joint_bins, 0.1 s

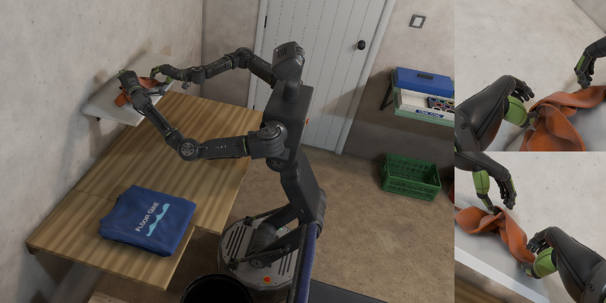R joints 95 33 -95 96 12 -59 88, 683 -93 371, 70 5 -71, 71 5 70, 29, tips 15 25 124, 21 69 125, 4 69 125, -12 70 121, -28 72 109. L joints 72 16 -40 57 89 -28 -38, 753 38 423, 61 -55 -58, -43 39 -82, 30, tips 15 -24 124, 21 -69 126, 4 -70 126, -13 -70 121, -28 -72 109. Torso joints 470. Base. Camera -79 1359 1327, 19 -74 -65, -95 -30 7

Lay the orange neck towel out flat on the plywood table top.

128 128 128 126 128 129 128 79 128 128 128 128 128 128 128 128 128 128 128 128 128 128 128 128 127 129 126 129 128 126 81 128 128 128 128 128 128 128 128 128 128 128 128 128 128 128 128 128 128 128
